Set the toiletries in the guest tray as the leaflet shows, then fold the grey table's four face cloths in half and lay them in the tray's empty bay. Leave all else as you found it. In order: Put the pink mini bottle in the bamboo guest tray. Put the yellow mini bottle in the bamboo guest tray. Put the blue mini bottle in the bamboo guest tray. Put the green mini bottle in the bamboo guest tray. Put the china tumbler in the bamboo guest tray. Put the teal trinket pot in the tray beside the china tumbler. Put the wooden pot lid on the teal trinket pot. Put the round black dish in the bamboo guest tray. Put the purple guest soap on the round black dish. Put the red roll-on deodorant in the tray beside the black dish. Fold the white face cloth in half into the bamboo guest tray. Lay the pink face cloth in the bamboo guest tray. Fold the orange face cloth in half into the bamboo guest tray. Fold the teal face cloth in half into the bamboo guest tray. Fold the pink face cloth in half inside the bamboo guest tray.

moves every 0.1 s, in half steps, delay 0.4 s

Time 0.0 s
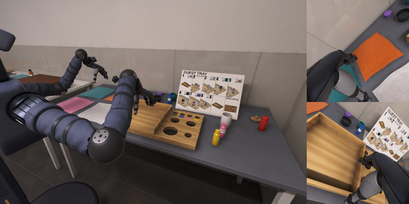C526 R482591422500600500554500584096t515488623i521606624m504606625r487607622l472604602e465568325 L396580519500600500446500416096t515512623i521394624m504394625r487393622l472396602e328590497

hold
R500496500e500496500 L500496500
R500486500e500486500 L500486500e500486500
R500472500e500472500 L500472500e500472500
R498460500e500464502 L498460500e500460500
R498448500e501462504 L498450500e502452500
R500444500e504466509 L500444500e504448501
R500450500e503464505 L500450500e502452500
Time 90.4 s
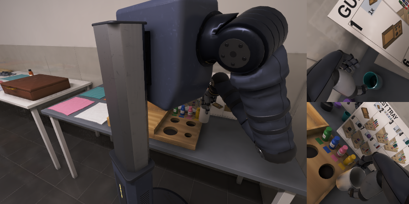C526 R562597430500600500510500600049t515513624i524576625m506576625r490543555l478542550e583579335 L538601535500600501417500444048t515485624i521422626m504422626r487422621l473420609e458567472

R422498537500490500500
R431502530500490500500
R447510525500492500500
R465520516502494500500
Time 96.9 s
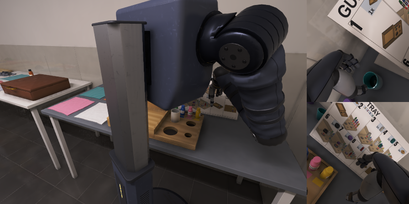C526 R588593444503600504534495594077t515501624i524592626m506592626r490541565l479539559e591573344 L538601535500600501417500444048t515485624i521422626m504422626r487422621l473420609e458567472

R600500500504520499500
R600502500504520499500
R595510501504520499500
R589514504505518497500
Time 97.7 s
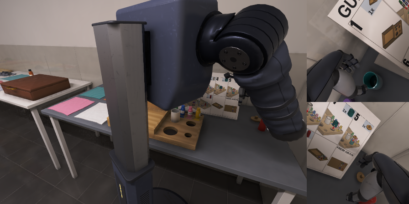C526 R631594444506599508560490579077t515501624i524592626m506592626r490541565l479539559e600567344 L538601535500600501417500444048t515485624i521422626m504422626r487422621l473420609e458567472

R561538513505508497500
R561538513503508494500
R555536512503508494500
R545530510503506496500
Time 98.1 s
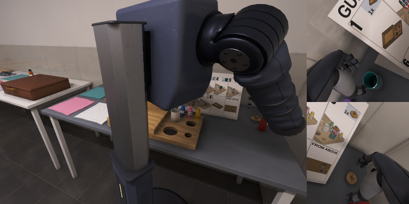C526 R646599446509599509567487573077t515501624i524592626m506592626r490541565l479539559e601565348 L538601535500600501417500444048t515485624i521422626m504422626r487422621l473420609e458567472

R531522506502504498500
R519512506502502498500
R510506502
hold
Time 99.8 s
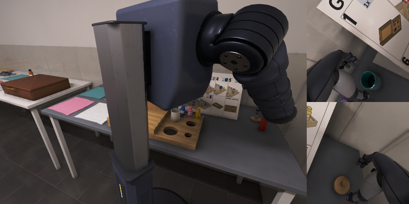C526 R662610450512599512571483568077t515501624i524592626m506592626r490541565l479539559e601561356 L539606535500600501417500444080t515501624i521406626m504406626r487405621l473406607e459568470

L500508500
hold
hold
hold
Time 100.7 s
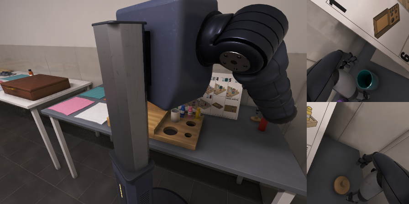C526 R662610450512599512571483568077t515501624i524592626m506592626r490541565l479539559e601561357 L539611535500600501417500444080t515501624i521406626m504406626r487405621l473406607e460569469

L500526500
L500512500
hold
hold
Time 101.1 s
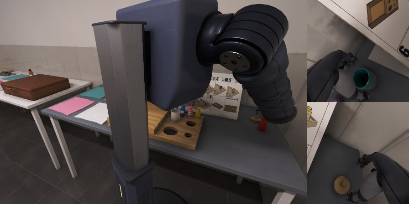C526 R662610450512599512571483568077t515501624i524592626m506592626r490541565l479539559e601561356 L539619535500600500417500444080t515501624i521406626m504406626r487405621l473406607e461571468

Lt500496500i500504500m500503500r500505500l500505502
Lt500495500m500504500
Lt500495500i500504500r500506500l500505501
Lt500495500i500504500m500504500r500505500l500504500
Lt500495500i500504500m500505500r500505500l499504500
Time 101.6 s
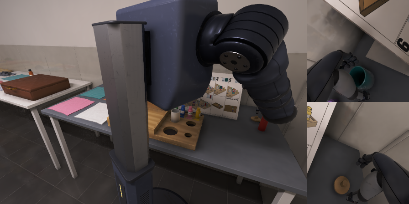C526 R662610450512599512571483568077t515501624i524592626m506592626r490541565l479539559e601561356 L539621535500600501417500444079t515500624i521406626m504406626r487406621l473407608e461571467

Lt500495500i500504500r500505500l499505500
Lt500495500i500504500m500505500r500505500l500505500
Lt500496500i500504500m500505500r500505500l500505500
Lt500496500i500505500m500505500r500505500l500505500
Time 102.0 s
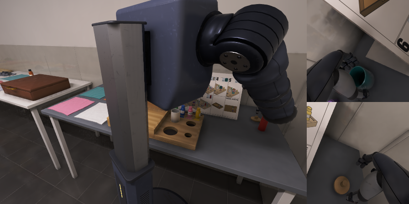C526 R662610450512599512571483568077t515501624i524592626m506592626r490541565l479539559e601561357 L539621535500600501417500444067t515494624i521412626m504411626r487413621l473414609e461571467

Lt500496500i500505500m500506500r500505500l500505500
Lt500496500i500505500m500506499r500505500l500505500
Lt500501500i500505500m500506499r500505500l500505500
Li500505500m500501500r500505500l500505500
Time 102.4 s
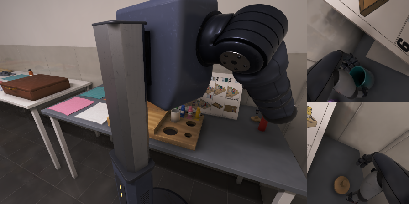C526 R662610450512599512571483568077t515501624i524592626m506592626r490541565l479539559e601561357 L539621535500600501417500444057t515489624i521417626m504417626r487419621l472420609e461571467

Li500505500r500505500l500505500
Lt500499500i500501500r500503500l500501500
Lt500490499i500503499m500503499l500498500
Lt501482498i500507499m500505499
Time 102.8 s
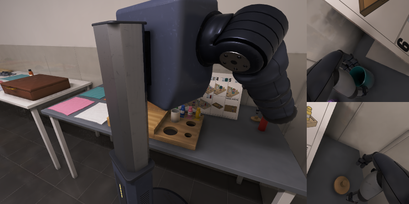C526 R662610450512599512571483568077t515501624i524592626m506592626r490541565l479539559e601561357 L539621535500600501417500444053t515490624i521423626m504422626r487426621l472428609e461571467

Lt501478497i500511498m500506498
Lm500507498
Lt501479497i499513498m501509498r500502500l500501500
hold
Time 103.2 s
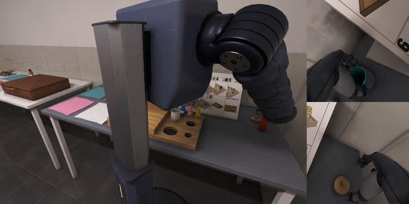C526 R662610450512599512571483568077t515501624i524592626m506592626r490541565l479539559e601561356 L539621535500600501417500444050t515488624i521423625m504422625r487428621l472427609e461571467

hold
L498490500
L494478499
L490462498
L486448497
L484436497
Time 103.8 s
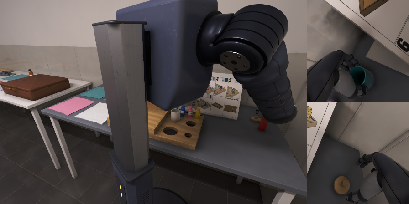C526 R662610450512599512571483568077t515501624i524592626m506592626r490541565l479539559e601561357 L539621535500600501417500444049t516487624i521424625m504422625r487430621l472427609e461571467

L482432497498502500500
L481432491
L479436480500504500500
L476442463500506500500
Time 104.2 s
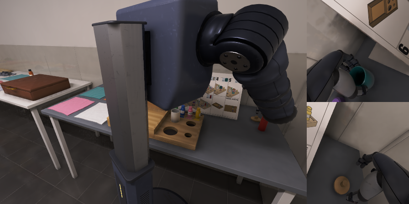C526 R662610450512599512571483568077t515501624i524592626m506592626r490541565l479539559e601561357 L536610535500600501417501444049t516487624i521424625m504422625r487430621l472427609e457569469

L474452444500510500500
L473466424500512502500
L475480412498514502500
L478488407498518500500
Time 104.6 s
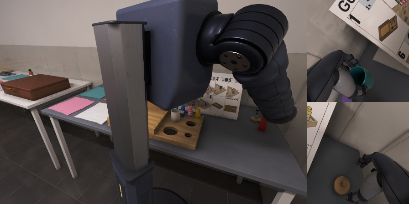C526 R662610450512599512571483568077t515501624i524592626m506592626r490541565l479539559e601561357 L532598532501600501416501446049t516487624i521424625m504422625r487430621l472427609e450565470

L483490403498520500500e459504456
L490492401500520500500
L500492402500520502500
L509494404498522502500
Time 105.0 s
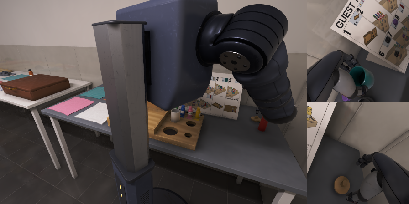C526 R662610450512599512571483568077t515501624i524592626m506592626r490541565l479539559e601561357 L527592516500600501411501454049t516487624i521424625m504422625r487430621l472427609e439564463

L519496408498524500500
L529500410498524500500
L536500413500524500500
L540500414500524500500
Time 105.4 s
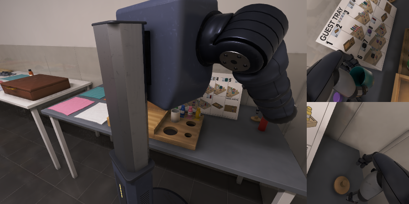C526 R662610450512599512571483568077t515501624i524592626m506592626r490541565l479539559e601561357 L526590495500600501405500468049t516487624i521424625m504422625r487430621l472427609e433564456

L540500416498524500500e534520504
L542498416498526500500e540524503
L542498414498526500500e546526502
L542500416500524500500e551526501
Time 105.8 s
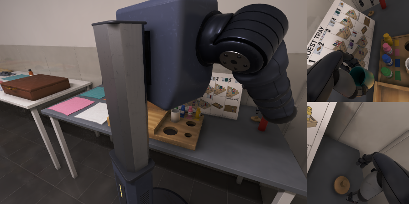C526 R662610450512599512571483568077t515501624i524592626m506592626r490541565l479539559e601561357 L532590476500600501401500485049t516487624i521424625m504422625r487430621l472427609e435566455

L542500416500524500500e555528498
L540500416500524500500e558528494
L539500420498524500500e559528488
L533506431498522500500
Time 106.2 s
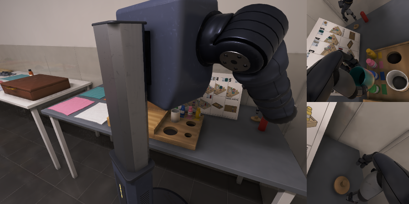C526 R662610450512599512571483568077t515501624i524592626m506592626r490541565l479539559e601561357 L541590458500600500400500504049t516487624i521424625m504422625r487430621l472427609e445572456

L527514444500516500500
L517528462500510500500
L510536479498506500500
L504542491
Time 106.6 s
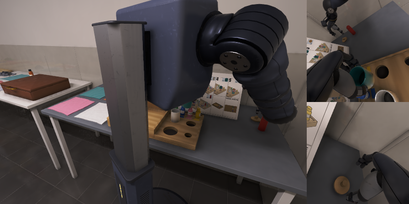C526 R662610450512599512571483568077t515501624i524592626m506592626r490541565l479539559e601561357 L550591439500600500403500523049t516487624i521424625m504422625r487430621l472427609e457578454

L500544498
L498544500
L500544500
L500544500
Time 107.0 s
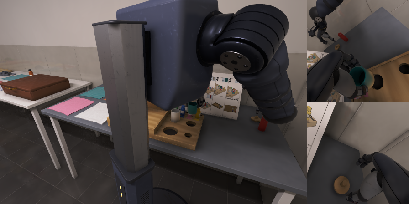C526 R662610450512599512571483568077t515501624i524592626m506592626r490541565l479539559e601561357 L553597433499600500404499528049t516487624i521424625m504422625r487430621l472427609e458579451

L500542500
L498534500
L498524500
hold
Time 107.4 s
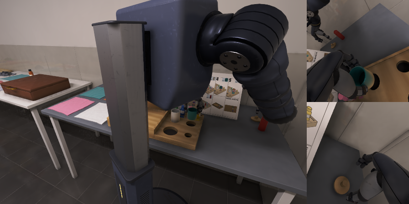C526 R662610450512599512571483568077t515501624i524592626m506592626r490541565l479539559e601561357 L553606433499600500404499528049t516487624i521424625m504422625r487430621l472427609e454579449

L500502500
Lt500479497i500512498m500508499
hold
hold
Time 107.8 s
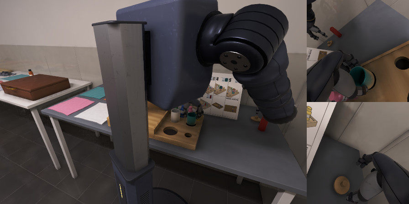C526 R662610450512599512571483568077t515501624i524592626m506592626r490541565l479539559e601561357 L553613433499600500404499528049t516487624i521424625m504422625r487430621l472427609e453579448

L500502500
L502506498
L502510498
L500514500
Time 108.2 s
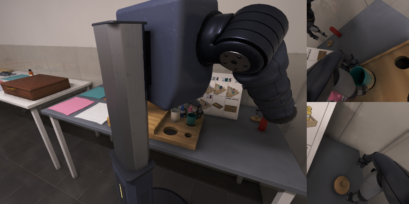C526 R662610450512599512571483568077t515501624i524592626m506592626r490541565l479539559e601561357 L553613433500600500404500528049t515487624i521424625m504422626r487430621l472427609e453579448

L498518500
L498518500
L500516500
L500514500
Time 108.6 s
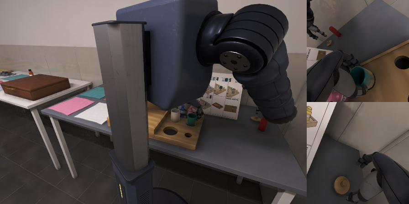C526 R662610450512599512571483568077t515501624i524592626m506592626r490541565l479539559e601561357 L553615433500600500404500528049t515487624i521424625m504422626r487430621l472427609e453579447

L500508498
hold
hold
L500502500t500489499i500506499m500504499
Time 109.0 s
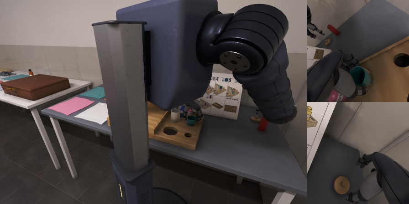C526 R662610450512599512571483568077t515501624i524592626m506592626r490541565l479539559e601561357 L553619433499600500404500528049t515487624i521424625m504422626r487430621l472427609e452579447

Lt501500500i500501500m500501500
Lt500501500i500498500m500498500r500498500l500498500
Lt500502500i500497500m500497500r500497500l500497500
Lt500503500i500496500m500496500r500495500l500495500
Lt500507500i500492500m500493500r500488500l500488500
Lt500509500i500489500m500490500r500485501l501485499
Lt500506500r500485500l501488499
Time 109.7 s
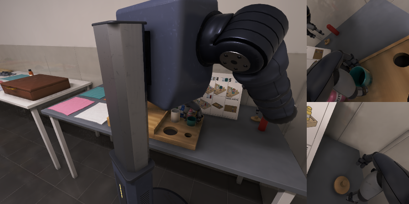C526 R662610450512599512571483568077t515501624i524592626m506592626r490541565l479539559e601561357 L553619433500600500404500528053t515489624i522422625m504420626r487428621l472426609e452579446

hold
Ll500499500
Ll500499500
Li499500500
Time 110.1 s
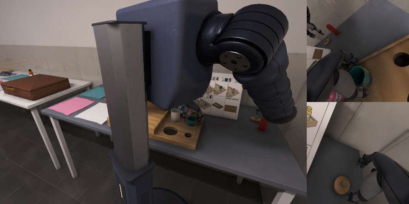C526 R662610450512599512571483568077t515501624i524592626m506592626r490541565l479539559e601561357 L553619433500600500404500528069t515496625i522413626m504412626r487415622l472413609e452579446

Ll500498500
Lt500499500
hold
L500494500
L500484500
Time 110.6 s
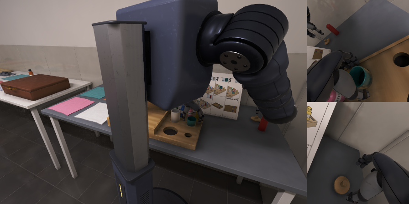C526 R662610450512599512571483568077t515501624i524592626m506592626r490541565l479539559e601561357 L553619433500600500404500528073t515497624i521410625m504409626r487409622l473408608e452579446

L500470500e504502501
L500452500e508502503
L500440500e513500508
L500434500
L500432502
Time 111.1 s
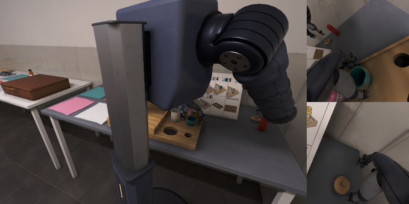C526 R662610450512599512571483568077t515501624i524592626m506592626r490541565l479539559e601561357 L553616433500600500404500528072t515497624i521410625m504409626r487409622l473409609e453579447

L497432506500498500500
L488440522500492500500
L476456544500486500500
L466472565500478500500
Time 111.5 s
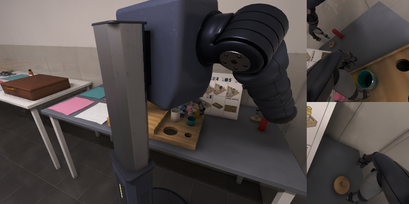C526 R662610450512599512571483568077t515501624i524592626m506592626r490541565l479539559e601561357 L553604433500600500404500528072t515497624i521410625m504409626r487409622l473409609e456579449

L457488582500470500500e444476508
L451498591500468500500e435474500
L450500595500468502500e437470501
L450498595502466500500e443468498
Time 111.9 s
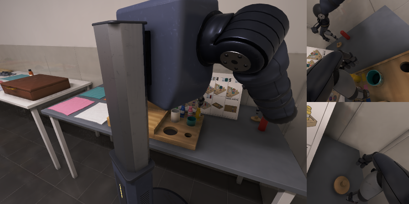C526 R663610450512599512571483568077t515501624i524592626m506592626r490541565l479539559e601561357 L550593440500600500402500521072t515497624i521410625m504409626r487409622l473409609e453576454

L450498595502466500500e448472493
L451500593500466500500
L450500595500466500500
L450500595502466500500
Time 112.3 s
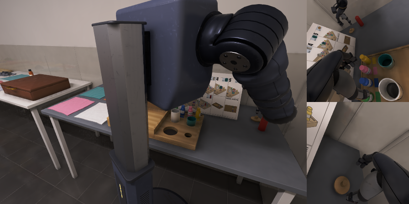C526 R662610450512599512571483568077t515501624i524592626m506592626r490541565l479539559e601561357 L539592459500600500400500497072t515497624i521410625m504409626r487409622l473409609e439570454

L451498593502468502500
L451500593502468502500
L452504595502468500500
L455512591500468500500e501504494
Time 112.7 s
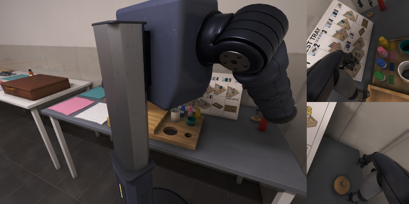C526 R662610450512599512571483568077t515501624i524592626m506592626r490541565l479539559e601561357 L529592479501600500404501472072t515497624i521410625m504409626r487409622l473409609e431565452

L458516584500470500500e507508495
L464520577502474500500
L466526573502476500500
L469532570502478500500
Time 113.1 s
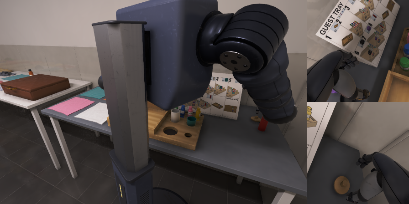C526 R662610450512599512571483568077t515501624i524592626m506592626r490541565l479539559e601561357 L517593502500600500415500447072t515497624i521410625m504409626r487409622l473409609e429564451

L469536568502480500500
L472536562500482500500
L478532555500482500500
L482524543502486500500
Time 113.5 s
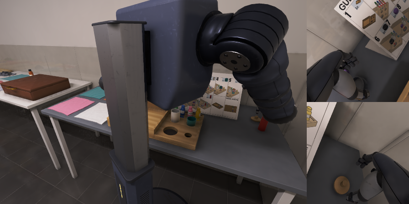C526 R662610450512599512571483568077t515501624i524592626m506592626r490541565l479539559e601561357 L510597516501600500425500434072t515497624i521410625m504409626r487409622l473409609e431565452

L487516528502492500500
L493510515502496500500
L497504506
hold
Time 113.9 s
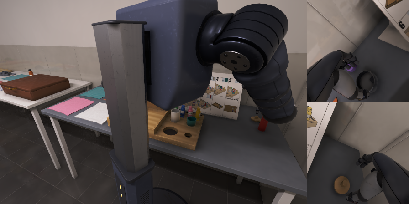C526 R662610450512599512571483568077t515501624i524592626m506592626r490541565l479539559e601561357 L504605530501600500435500424072t515497624i521410625m504409626r487409622l473409609e434567454

hold
hold
R500506500500504502500t500508500i500493500m500492500
R502512502497506504500t500511500i500489500m500488500
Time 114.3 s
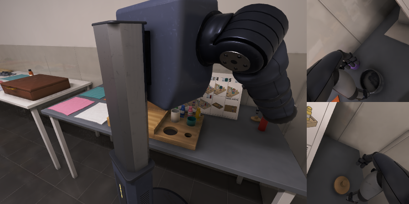C526 R662610450512599512571483568077t515501624i524592626m506592626r490541565l479539559e601561357 L503606532501600501436501423072t515497624i521410625m504409626r487409622l473409609e435567454

R501516504495506505500t500511500i500490500m500488500
R503518505495506505500t500510500i500489500m500488500
R502520502495508507500t500510500i500490500m500495500
R502520502495508507500t500509500i500495500m500494500
R504522503495506505500t500502500i500496500m500496500
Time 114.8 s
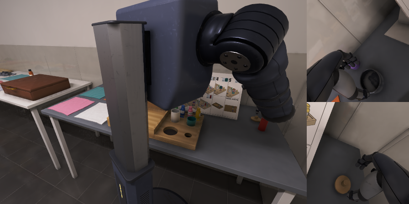C526 R663612450510599510574486566057t515510625i524583626m506582626r490541565l479539559e601560359 L503606532501600501436501423072t515497624i521410625m504409626r487409622l473409609e435567454

R502524502495506505500t500503500
R500524500t500504499i500495499m500497499
R500522502498502502500t500502500i500499500m500500499
R500522500
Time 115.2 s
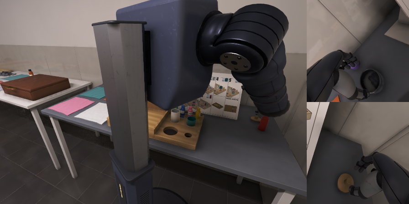C526 R663617451506600505577492563040t515520625i524575626m506574626r490541565l479539559e600558365 L503606532500600501436501423072t515497624i521410625m504409626r487409622l473409609e435567454

R500520500m500501500
R500520498
R500518500
R500510500500502500500
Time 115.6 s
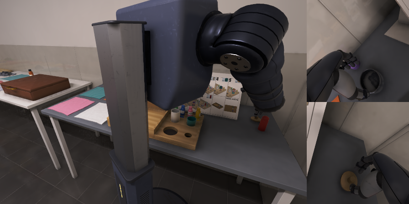C526 R663622451504600503579495561036t515522624i524572626m506572625r490541565l479539559e599556369 L503606532500600501436501423072t515497624i521410625m504409626r487409622l473409609e435567454

hold
hold
hold
Rt500506500i500494500m500496501
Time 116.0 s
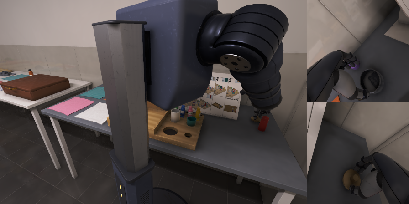C526 R663625451504600503579495561037t515521625i524572626m506573625r490541565l479539559e598555371 L503606532500600501436501423072t515497624i521410625m504409626r487409622l473409609e435567454

hold
Rt500506500i500493500m500495500
Rt500505500i500493500m500494500
Rt500505500i500494500m500494500
Rt500505500i500493500m500495500
